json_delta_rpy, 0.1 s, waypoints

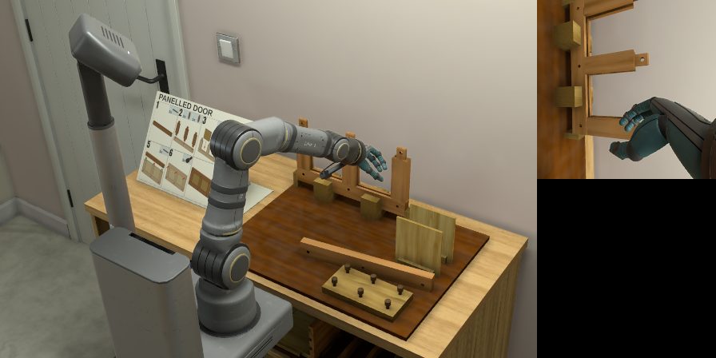R 575 -95 201, 34 -50 -80, 90 42 13, 28, tips 13 19 105, 20 59 105, 5 59 106. Base. Camera -887 -927 1269, 65 53 -54, 60 -80 -6

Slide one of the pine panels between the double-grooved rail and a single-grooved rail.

{"arm": {"position": {"x": -10.0, "y": -104.7, "z": -11.8}, "rotation": {"roll": 11.5, "pitch": 7.2, "yaw": -13.8}, "grip": 0.32, "thumb": {"thumb_x": 0.1, "thumb_y": 2.0, "thumb_z": -0.1}, "index": {"index_x": 0.0, "index_y": -0.2, "index_z": -0.5}, "middle": {"middle_x": 0.0, "middle_y": -0.9, "middle_z": -0.5}}}
